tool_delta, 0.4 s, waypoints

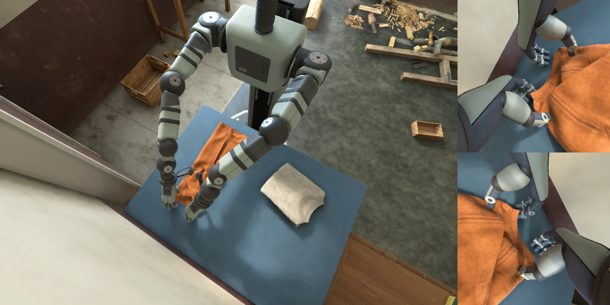R -263 905 162, -1 100 4, -15 4 -99, 44, tips 12 11 104, 18 68 105, 3 67 105, -11 66 102. L -175 905 115, 4 100 4, 80 -5 60, 45, tips 13 -11 105, 17 -68 105, 3 -69 105, -10 -67 102. Base. Camera 1748, -4 93 37, 100 5 0

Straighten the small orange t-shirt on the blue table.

R500497504500500500456t503536490i499477495m500486497r500491500 L500503503500500500455t503461487i500525495m500516497r500510500 B500500500
